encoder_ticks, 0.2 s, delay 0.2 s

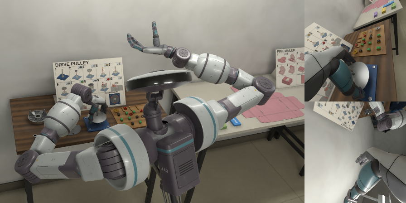R joints 122 94 -80 135 -13 -8 -34, 646 -328 556, 76 10 65, 34 79 -51, 119, tips 21 -14 152, 30 130 154, 6 130 154. L joints 79 25 -55 107 62 -74 -6, 667 -92 61, 2 -2 -100, -34 94 -2, 99, tips 21 1 153, 30 -118 155, 6 -119 155. Torso joints 418. Camera -622 760 1326, 58 -57 -59, -62 -77 13
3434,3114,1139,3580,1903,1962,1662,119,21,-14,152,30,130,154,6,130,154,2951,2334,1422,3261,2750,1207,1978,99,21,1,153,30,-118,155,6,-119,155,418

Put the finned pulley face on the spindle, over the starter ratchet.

3539,3124,968,3601,2202,1692,1853,119,21,-14,152,30,130,154,6,130,155,2949,2334,1420,3260,2750,1209,1978,84,23,-31,153,29,-98,156,6,-107,154,421
